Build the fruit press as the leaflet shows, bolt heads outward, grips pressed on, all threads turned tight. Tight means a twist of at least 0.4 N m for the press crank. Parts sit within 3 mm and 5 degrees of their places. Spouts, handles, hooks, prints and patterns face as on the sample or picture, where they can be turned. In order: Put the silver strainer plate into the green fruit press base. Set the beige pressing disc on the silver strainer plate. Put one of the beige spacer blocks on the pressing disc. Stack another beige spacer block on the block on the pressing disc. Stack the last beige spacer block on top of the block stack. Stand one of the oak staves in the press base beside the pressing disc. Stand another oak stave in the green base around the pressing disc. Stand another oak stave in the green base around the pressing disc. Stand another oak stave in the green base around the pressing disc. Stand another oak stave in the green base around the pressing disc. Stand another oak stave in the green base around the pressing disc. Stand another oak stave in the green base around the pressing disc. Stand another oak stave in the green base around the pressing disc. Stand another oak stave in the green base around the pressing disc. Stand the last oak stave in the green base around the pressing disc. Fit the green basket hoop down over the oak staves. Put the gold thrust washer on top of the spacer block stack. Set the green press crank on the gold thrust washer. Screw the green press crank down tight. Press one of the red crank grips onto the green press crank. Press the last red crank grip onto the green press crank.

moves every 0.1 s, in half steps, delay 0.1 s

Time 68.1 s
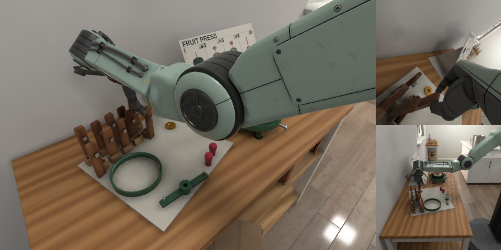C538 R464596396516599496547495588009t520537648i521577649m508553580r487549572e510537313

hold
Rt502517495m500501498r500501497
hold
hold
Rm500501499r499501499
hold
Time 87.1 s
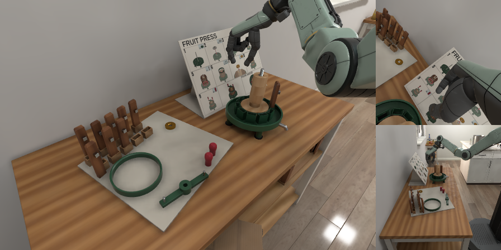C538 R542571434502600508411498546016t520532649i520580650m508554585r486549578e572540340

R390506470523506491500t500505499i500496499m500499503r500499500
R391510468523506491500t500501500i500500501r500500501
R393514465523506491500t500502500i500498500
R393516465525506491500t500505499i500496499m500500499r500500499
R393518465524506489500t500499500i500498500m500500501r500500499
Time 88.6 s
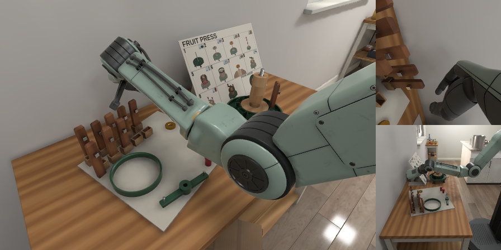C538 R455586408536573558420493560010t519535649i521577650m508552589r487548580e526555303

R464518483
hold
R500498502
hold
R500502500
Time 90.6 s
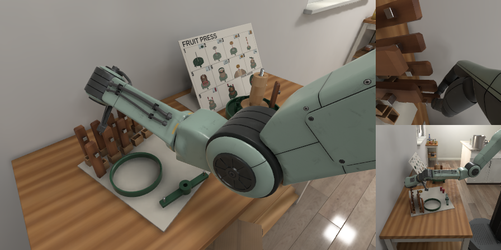C538 R449597405538571560420492560000t519544648i522568650m508553583r487549574e521553302

R500486500
R500470500m500500496r500501497
R500450498
R506434501t503518494m500500497r500501497
R531426510500496498500m500501498
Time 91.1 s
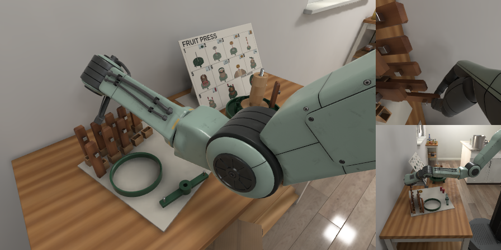C538 R449589405538571560420492560000t519544648i522568650m508553578r487550570e521553302

R561428518499494496500
R585436523497490495500m500501498r500501499
R593444525496486493500
R598452529498484490500
R600456528498484488500
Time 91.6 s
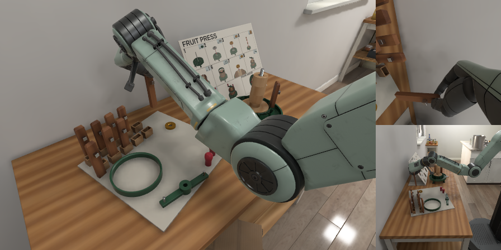C538 R468571410535570562414496552000t519544648i522568650m508554576r487551568e530557303

R602460528497482486500
R602464528497480486500
R604466529498478488500
R606466529498476488500
R606468529498476488500
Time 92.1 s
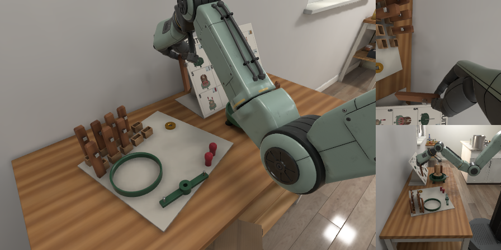C538 R495560418529568568406507533000t519544648i522568650m508554575r487551568e543560308

R606468529498476488500
R606470529500476488500
R608472527500476490500
R610474526498474490500
R610474526498474492500
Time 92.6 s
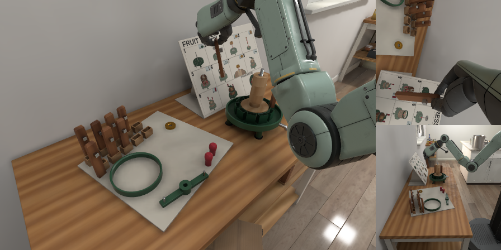C538 R524551425519565573402517510000t519544648i522568650m508554575r487551568e556558317

R609480524499474494500
R611484522499476496500
R614490519498476498500
R613500515496476501500
R612516509495476505500
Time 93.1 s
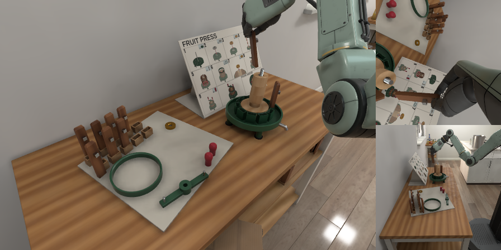C538 R554547431502565576403521485000t519544648i522568650m508554575r487551568e574552327

R607532504492476510500
R591550497490478512500
R570564492489478515500
R542574487487478517500
R519574486487480517500
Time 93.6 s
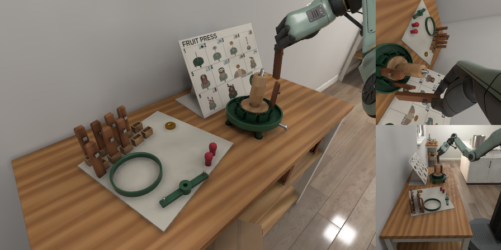C538 R577560430477570568408507462000t519544648i522568650m508554575r487551568e592546330

R497568486489484517500
R483556489491488516500
R487530495496492509500
R496508499
hold
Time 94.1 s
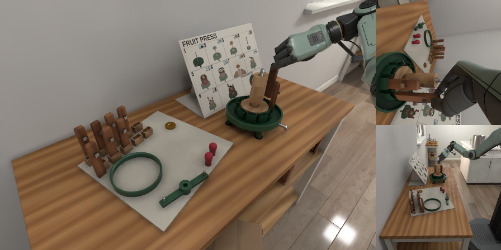C538 R576574427460570559413492450000t519544648i522568650m508554575r487551568e595544332

hold
R500506500496500501500
R500512500
R500516500498500500500
R500518500
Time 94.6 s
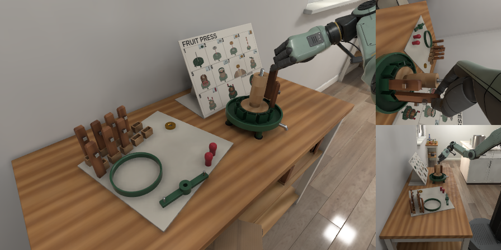C538 R576576427460571558414491451000t519544648i522568650m508554575r487551568e596543332

R500518500
R500520500
R500524500
R500526498
R500526498
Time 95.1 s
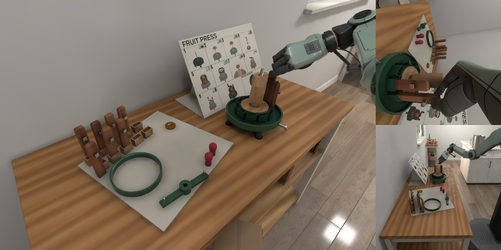C538 R576582427460571557414491451000t519544648i522568650m508554575r487551568e595543332

R500526500
R500520500
R500512500
R500506500
hold
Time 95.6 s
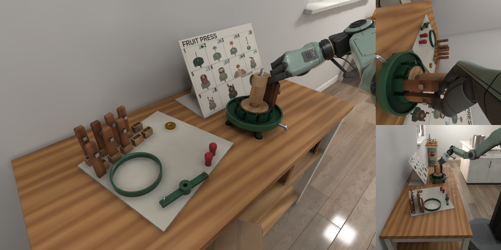C538 R576587427460571558414491451000t519544648i522568650m508554575r487551568e595543332

hold
Rt502509497i502491497
R500500500t500501500i500499500
Rt500499500i500501500
hold
Rt500499500i500501500
hold
Rt500497500i499503500
Rt500497499i499503499
Rm500500501r500500501
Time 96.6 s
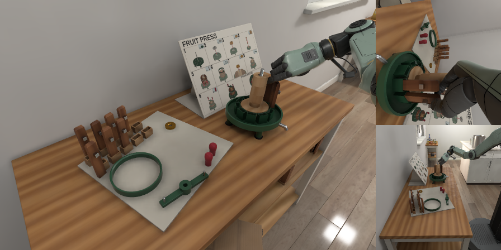C538 R576587427460571557414491451003t519540649i521572650m508554575r487551568e595543332

R500496500t501499500i500501500m500500502r500498505
R500490500m500499509r500499506
R500480500m500499506r500499506
R500470500m500499509r500499506
R502462502498502500500m500500506r500499505
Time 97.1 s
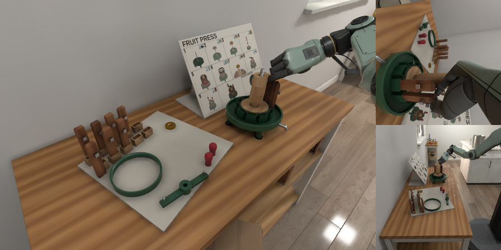C538 R576584427460571557414491451005t519539648i521574650m508553582r487550574e595543332

R511456512494504499500m500500506r500499504
R510454518489506496500
R487456517484510493500
R455462511482514492500i500501500r500500501
R427468505480518492500m500500501
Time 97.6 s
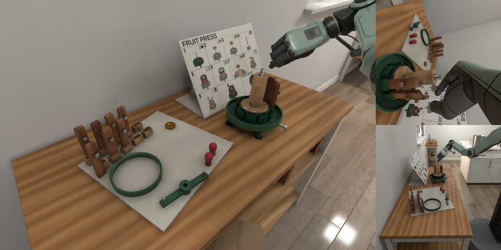C538 R575573431466578553410489458005t519539648i521573650m508553589r487549579e595539336

R409474496478522492500t500497500i499503500
R398482489476524491500t500496500i499503500
R391490486476524491500
R388496483474524493500i500502500
R390500480473524496500
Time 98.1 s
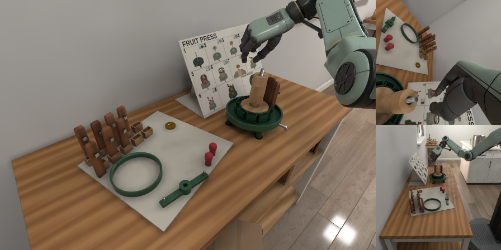C538 R549568428483591539402491480010t519535648i521577650m508553590r487549580e581543336

R389504478473522496500
R391508478473522496500
R393510477473524497500
R395510477473524499500
R395512477472524502500
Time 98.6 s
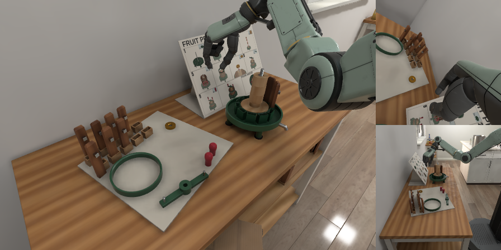C538 R519570421494599515400493505011t519535648i521577650m508553590r487549580e564544336

R395514477472524502500
R397518477472524504500
R399518474472524504500
R399518474473524506500
R399520474475526507500
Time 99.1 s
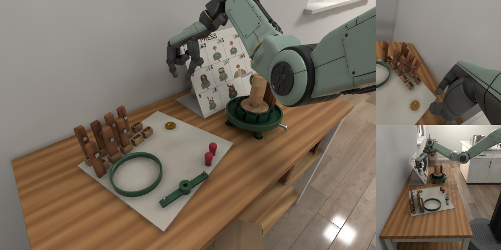C538 R490575414493599489405496530011t519535648i521577650m508553590r487549580e550541336

R401524474475526507500
R401526474475526509500
R402528473478526511500
R406530471480524510500
R412532469482522510500
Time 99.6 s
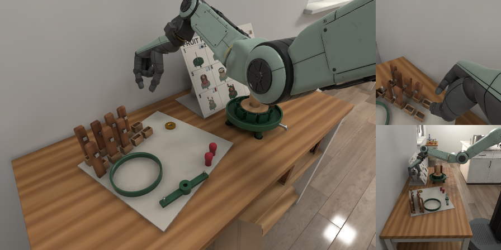C538 R462582405480593469415500552011t519535648i521577650m508553590r487549580e539538334

R420532470484520512500
R433532473488516509500
R453528481493512506500
R478514490497506505500
hold
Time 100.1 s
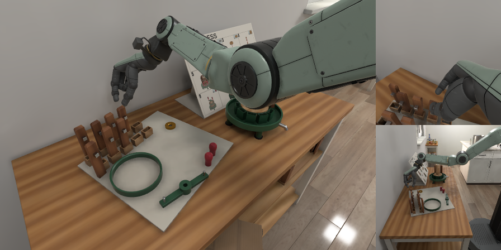C538 R443589398469587461423502564011t519535648i521577650m508553590r487549580e531537331

hold
hold
R502510500
R504520499502502500500t500501500i500498500
R504528499t500505500i500495500
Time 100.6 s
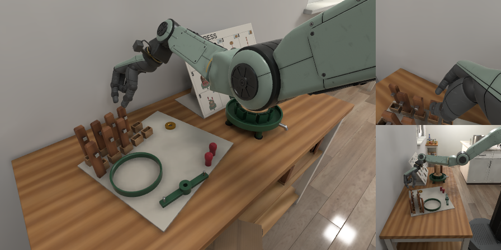C538 R444591398468587461423501564011t519535648i521577650m508553590r487549580e531538330

R500532500
R500524500i501495500
R500514500t500504500i501495500
R500506500i501495500
Rt500503500i500495500
